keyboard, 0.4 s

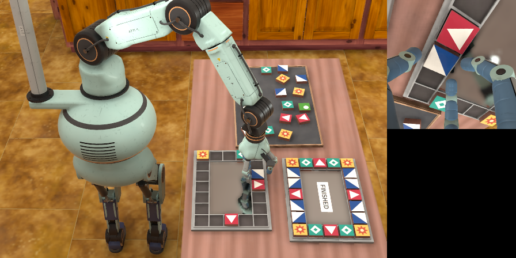R 139 1306 1171, -2 100 0, -100 -2 3, 50, tips 0 -53 147, 20 12 147, -20 11 147. Base. Camera 2104, -3 69 72, 100 4 0

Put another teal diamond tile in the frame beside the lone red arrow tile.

> d9 r38 w34 q2
